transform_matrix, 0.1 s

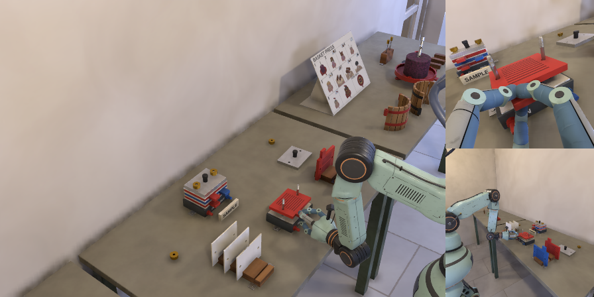R 514 18 71, 94 -33 -11, -31 -64 -70, 5, tips 0 -9 144, 7 -3 140, -12 9 147. Base. Camera -99 1203 1269, 52 -64 -57, -78 -62 -2
matrix: -0.162 -0.309 0.937 0.514 -0.689 -0.644 -0.332 0.018 0.706 -0.699 -0.109 0.071; gripper: 0.005; thumb: 0.000 -0.009 0.144; index: 0.007 -0.003 0.140; middle: -0.012 0.009 0.147
base: 0.000 0.000 0.000

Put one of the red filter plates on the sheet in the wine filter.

matrix: -0.086 -0.382 0.920 0.514 -0.691 -0.643 -0.331 0.018 0.718 -0.664 -0.209 0.060; gripper: 0.020; thumb: 0.000 0.013 0.129; index: -0.015 -0.008 0.123; middle: 0.016 -0.019 0.119
